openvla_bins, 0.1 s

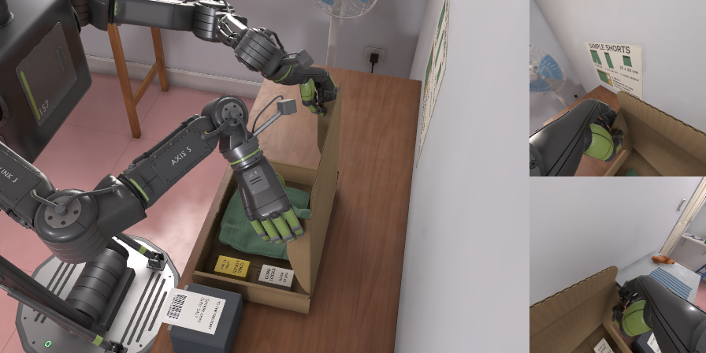R 49 76 990, 40 54 73, 23 72 -66, 10, tips 18 48 116, 20 76 125, 4 71 123, -13 72 121, -28 76 109. L 124 -135 1183, 32 82 48, -66 56 -51, 11, tips 17 -47 116, 20 -77 125, 4 -69 123, -12 -72 121, -28 -75 109. Base. Camera 1041, 0 -68 -73

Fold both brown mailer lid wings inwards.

128 128 128 128 128 128 1 128 126 129 128 128 128 128 128 128 128 128 128 128 126 128 128 128 128 128 128 128 19 128 130 129 128 127 129 128 128 128 128 129 128 128 130 128 128 128 128
